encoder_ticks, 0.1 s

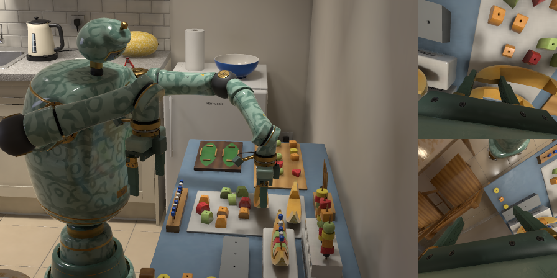R joints 136 61 -105 102 157 -130 87, 455 -344 1129, 0 0 -100, 0 100 0, 110. L joints 107 14 -115 66 131 -84 92, 597 101 899, 1 -1 -100, -35 94 -2, 49. Torso joints 285. Base. Camera 1085 -1415 1721, -38 85 -37, 91 41 1
3600,2747,848,3204,3837,571,3037,110,3263,2203,734,2794,3544,1092,3094,49,285,0,0,2048

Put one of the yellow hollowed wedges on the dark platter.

3600,2747,848,3204,3837,571,3038,110,3317,2309,704,2950,3531,1114,3120,45,285,0,0,2048
